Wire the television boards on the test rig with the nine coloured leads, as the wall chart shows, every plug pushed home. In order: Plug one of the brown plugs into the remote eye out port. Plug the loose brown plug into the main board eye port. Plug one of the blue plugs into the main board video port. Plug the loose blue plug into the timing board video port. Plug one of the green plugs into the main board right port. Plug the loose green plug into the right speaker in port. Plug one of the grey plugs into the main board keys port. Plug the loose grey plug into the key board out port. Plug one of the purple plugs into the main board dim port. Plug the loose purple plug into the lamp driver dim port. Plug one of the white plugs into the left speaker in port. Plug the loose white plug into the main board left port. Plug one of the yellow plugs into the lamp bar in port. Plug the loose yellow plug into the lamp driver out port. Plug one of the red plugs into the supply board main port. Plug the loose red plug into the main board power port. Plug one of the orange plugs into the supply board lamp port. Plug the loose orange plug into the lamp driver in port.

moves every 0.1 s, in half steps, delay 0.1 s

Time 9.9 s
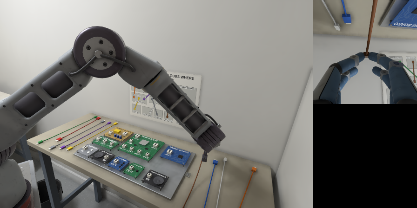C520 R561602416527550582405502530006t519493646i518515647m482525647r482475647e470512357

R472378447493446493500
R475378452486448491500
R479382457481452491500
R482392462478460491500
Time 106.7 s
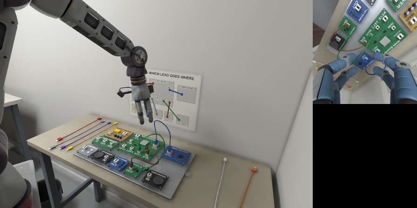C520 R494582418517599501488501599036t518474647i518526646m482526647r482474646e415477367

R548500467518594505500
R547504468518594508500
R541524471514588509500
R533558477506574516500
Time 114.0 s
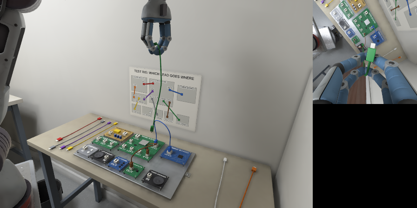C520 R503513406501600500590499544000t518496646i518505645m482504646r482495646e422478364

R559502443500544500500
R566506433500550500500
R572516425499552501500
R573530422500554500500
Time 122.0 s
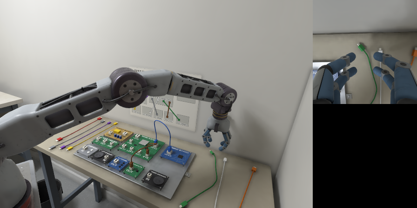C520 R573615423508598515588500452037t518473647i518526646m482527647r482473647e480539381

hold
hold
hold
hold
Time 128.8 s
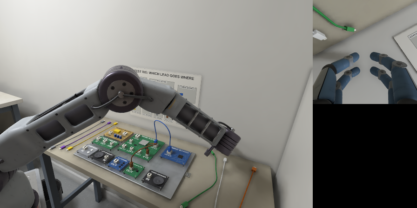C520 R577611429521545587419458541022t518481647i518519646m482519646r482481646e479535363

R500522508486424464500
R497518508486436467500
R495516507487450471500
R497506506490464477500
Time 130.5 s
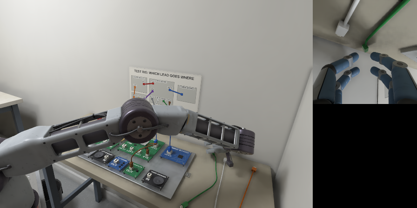C520 R574626431493560579403513482024t518480647i518520646m482520646r482480646e489560366

R500518500
hold
hold
hold
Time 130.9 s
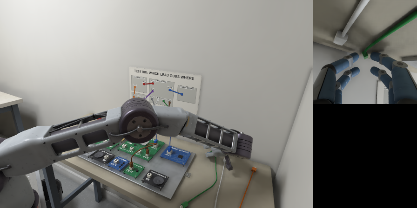C520 R574629431495561579403515482024t518480647i518520646m482520646r482480646e489559366

R500502500t500503500i500498500m500497500r500503500
Rt500505500i500496500m500495500r500504500
Rr500504500
Rt500505500i500496500m500495500r500504500
Rt500505500i500496500m500495500r500504500
Rt500505500m500495500r500504500
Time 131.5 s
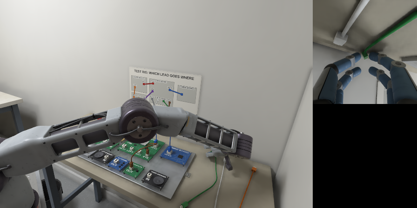C520 R574629431495561579403515482015t518485647i518516646m482515646r482484646e489560366

Rt500505500i500496500m500495500r500504500
Rt500501500i500496500m500495500r500504500
Rt500499500i500501500m500495500r500504500
Rm500495500r500504500
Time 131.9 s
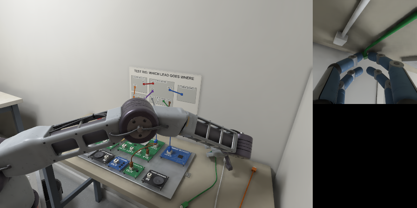C520 R574629431495561579403515482009t518489647i518514647m482510647r482488646e489560366

Rm500496500r500504500
Rr500505500
Rt500501500m500499500r500503500
Rt500513495i500484494m500483491r500516492
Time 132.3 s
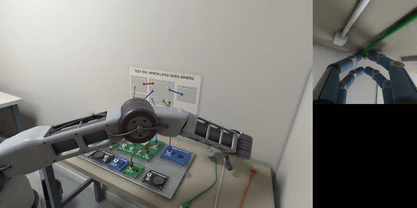C520 R574629431495561579403515482010t518488647i518514646m482506647r482492647e489560366

Rt500520490i500474487m500473483r500526484
Rm500473484
Rt500518491i500476488
Rt500518491i500475488m500473484r500525485
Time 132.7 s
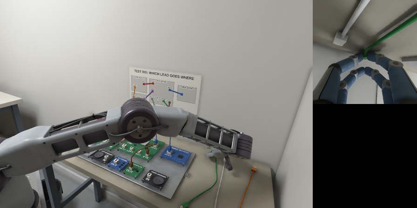C520 R574629431495561579403515482004t519491646i518511645m482504646r482494646e489560366

Rt500518490i500474487m500472483r500526484
Rt500519490i500473486m500471482r500527483
Rt500520489i500472485m500471481r500528482
Ri500472484m500470480r500529481
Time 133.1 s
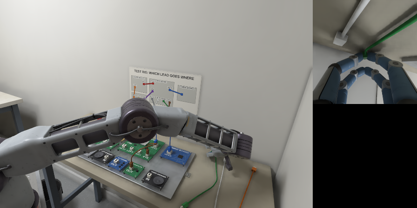C520 R574629431495561579403515482004t519491646i518511645m482504646r482494646e489560366

Rt500522488i500470483m500468479r500530480
R500502500t500522487i500469482m500468478r500531479
R501504501t500523486i500468481m500467477r500532478
R500504503m500466476r500533477
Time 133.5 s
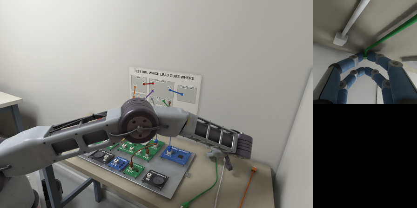C520 R574629431495561579403515482003t519492646i518511645m482504646r482494646e489560366

Rt500524486i500467480r500534477
Rt499526484i500463476m500462471r500537473
Rt499530481i500459471m500458466r500541468
Rt500533477i500456466m500455460r500544462
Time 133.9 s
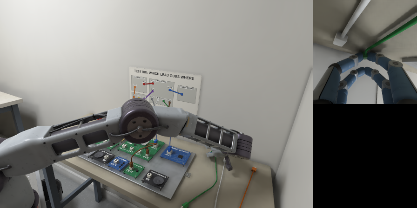C520 R574629431495561579403515482003t519492646i518511645m482504646r482494646e489560366

R500502500t500534475i500454463m500454457r500546459
Rm500462469r500538471
Rm500497496r500500497
Rm500510499r500489500
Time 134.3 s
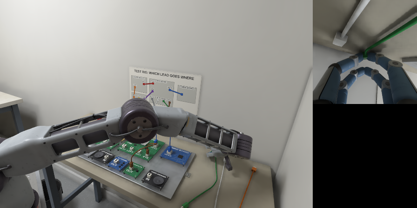C520 R574629431495561579403515482002t518492645i518511645m482503645r482494645e489560366

Rr500489500
Rm500513502r500486502
Rm500516503r500485502
Rm500516502
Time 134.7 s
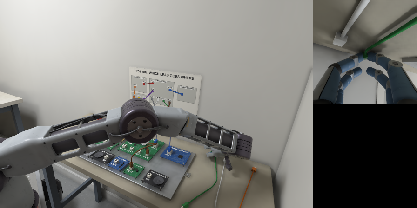C520 R574629431495561579403515482002t518492645i518511645m482512645r482484645e489560366

hold
hold
hold
hold
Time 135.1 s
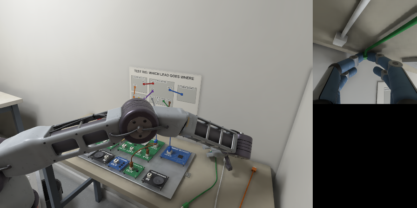C520 R574629431495561579403515482002t518492645i518511645m482527647r482473647e489560366

R499494499
R496486496
R495470494499500499500
R495458491
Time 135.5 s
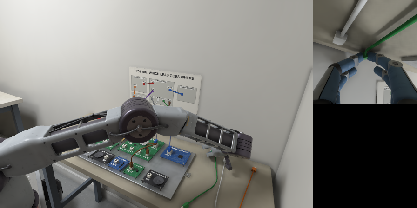C520 R574628431495561579403515482002t518492645i518511645m482528647r482473647e489559366

R492444491497504500500
R492434491497508503500
R489418494494514508500
R489410494488518514500
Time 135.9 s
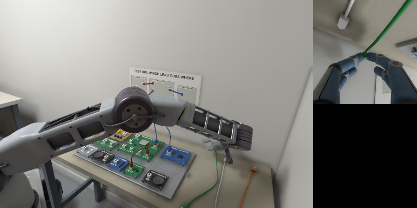C520 R573618429497562579402515484002t518492645i518511645m482528647r482473647e486549365

R486390497485526516500
R483376499484532518500
R474360505485534516500
R471356510485534514500
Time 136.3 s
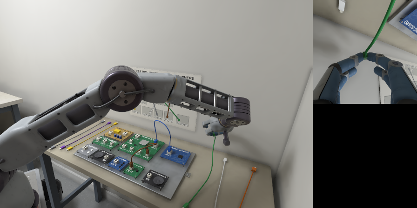C520 R570597428503568573400504500002t518492645i518511645m482528647r482473647e477533365

R470352512488536511500
R474356507491540508500
R485364498498546507500
R498378489507552507500
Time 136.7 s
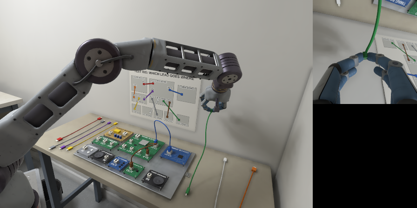C520 R565568430515575565403497525002t518492645i518511645m482528647r482473647e463516366

R512398472526566511500
R520414460549580512500
R521434446566586510500
R514452441575586504500
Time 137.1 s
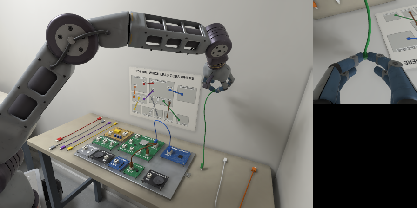C520 R567546425538566565424482562002t518492645i518511645m482528647r482473647e450504362

R500474441569582504500
R487484444558578507500
R475492455549576512500
R463496463545576519500
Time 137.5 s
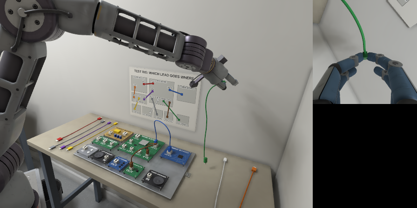C520 R569538413572538558467445577002t518492645i518511645m482528647r482473647e433493357

R456502470541572524500
R465502480532554517500
R479502489521536508500
R489502491513524502500
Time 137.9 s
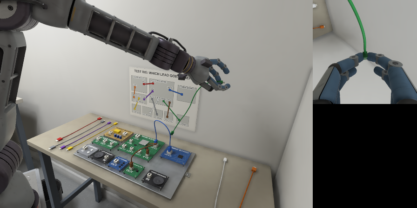C520 R562537406588537530511423563002t518492645i518511645m482528647r482473647e420489358

R490500493513520499500
R490500493513520499500
R489500494513522502500
R490502493513522502500
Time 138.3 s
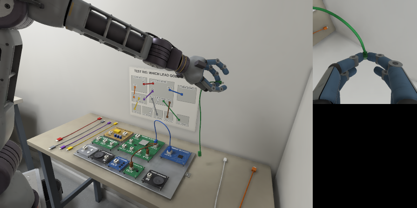C520 R560537404591536519521418553002t518492645i518511645m482528647r482473647e417488359

R492502491514524503500
R499500482525542507500
R510500469538566514500
R524506461547580525500
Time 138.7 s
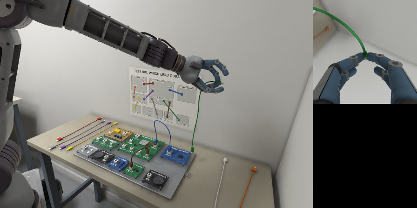C520 R558537401593537505532413538002t518492645i518511645m482528647r482473647e417488360

R537508455551584532500
R536510453555584533500
R525510453558584534500
R499506457559582535500
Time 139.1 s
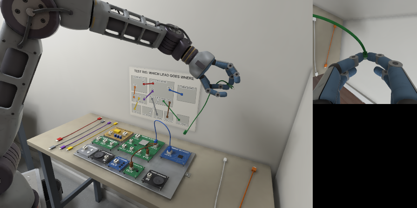C520 R564539392576558473556419482002t518492645i518511645m482528647r482473647e431494368

R476504459561576539500
R450498470559568546500
R434494476560560553500
R432492494557548556500
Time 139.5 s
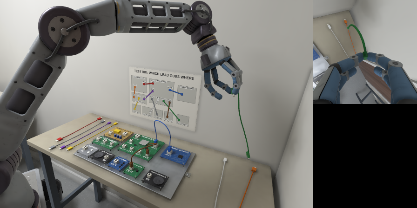C520 R559541384540587472549454426002t518492645i518511645m482528647r482473647e446503369

R442492505552536553500
R466498513534520537500
R487500509515508519500
R497502506
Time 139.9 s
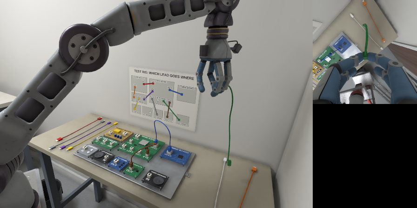C520 R547540385503600498535497407002t518492645i518511645m482528647r482473647e459511365

R499502499
hold
hold
hold
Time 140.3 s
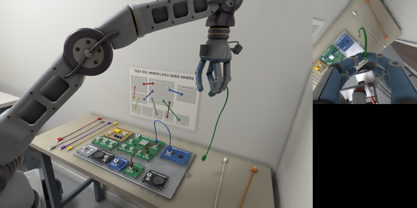C520 R546541385500600500535500406002t518492645i518511645m482528647r482473647e460513365

hold
hold
hold
hold
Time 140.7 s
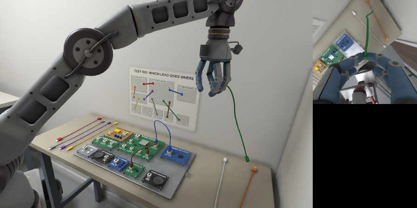C520 R546541385500600500535499406002t518492645i518511645m482528647r482473647e460513365

hold
hold
hold
hold
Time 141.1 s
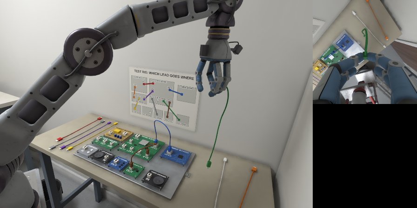C520 R546541385500600500535499406002t518492645i518511645m482528647r482473647e460513365

hold
hold
hold
hold
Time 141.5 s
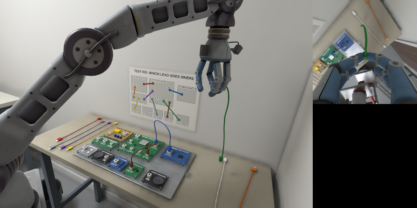C520 R546541385500600500535499406002t518492645i518511645m482528647r482473647e460513365

hold
hold
hold
hold
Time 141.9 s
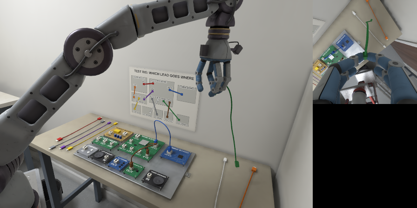C520 R546541385500600500535499406002t518492645i518511645m482528647r482473647e460513365

hold
hold
hold
hold
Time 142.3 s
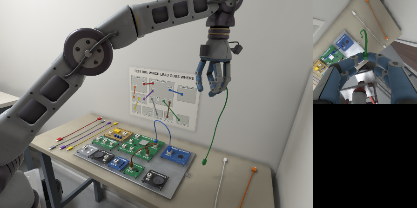C520 R546541385500600500535499406002t518492645i518511645m482528647r482473647e460513365

hold
hold
hold
hold
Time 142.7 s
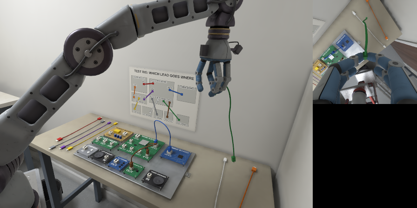C520 R546541385500600500535499406002t518492645i518511645m482528647r482473647e460513365

hold
hold
hold
hold
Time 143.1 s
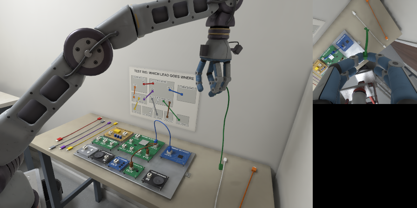C520 R546541385500600500535499406002t518492645i518511645m482528647r482473647e460513365

hold
hold
hold
hold
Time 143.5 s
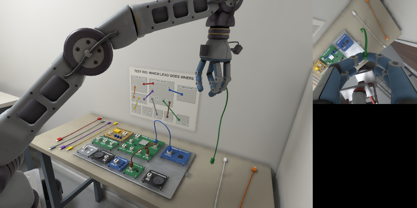C520 R546541385500600500535499406002t518492645i518511645m482528647r482473647e460513365

hold
hold
hold
hold
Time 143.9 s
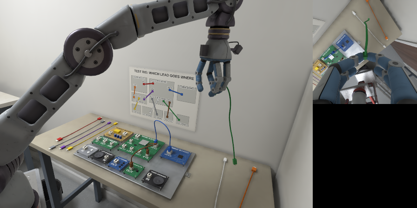C520 R546541385500600500535499406002t518492645i518511645m482528647r482473647e460513365

hold
hold
hold
hold
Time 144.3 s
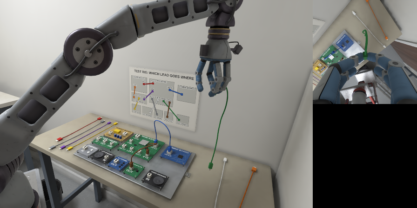C520 R546541385500600500535499406002t518492645i518511645m482528647r482473647e460513365

hold
hold
hold
hold
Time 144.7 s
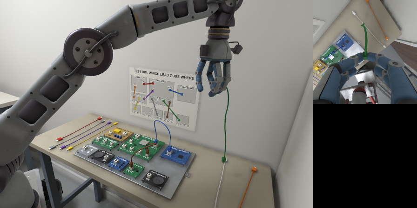C520 R546541385500600500535499406002t518492645i518511645m482528647r482473647e460513365

hold
hold
hold
hold
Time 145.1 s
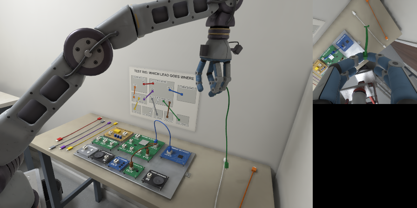C520 R546541385500600500535499406002t518492645i518511645m482528647r482473647e460513365

hold
hold
hold
hold
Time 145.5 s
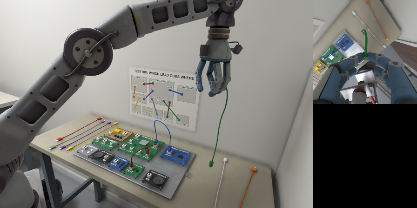C520 R546541385500600500535499406002t518492645i518511645m482528647r482473647e460513365

hold
hold
hold
hold
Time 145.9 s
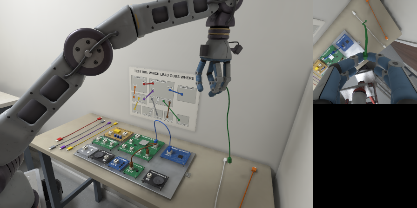C520 R546541385500600500535499406002t518492645i518511645m482528647r482473647e460513365

hold
hold
hold
hold
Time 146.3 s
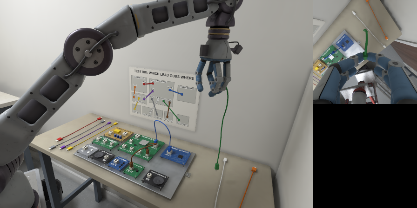C520 R546541385500600500535499406002t518492645i518511645m482528647r482473647e460513365

hold
hold
hold
hold
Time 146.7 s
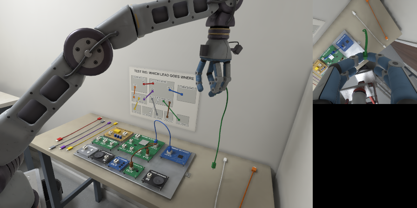C520 R546541385500600500535499406002t518492645i518511645m482528647r482473647e460513365

hold
hold
hold
hold
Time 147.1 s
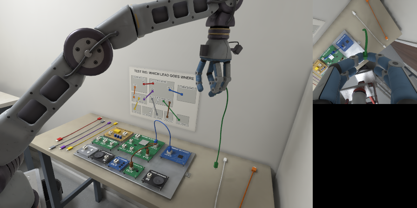C520 R546541385500600500535499406002t518492645i518511645m482528647r482473647e460513365

hold
hold
hold
hold
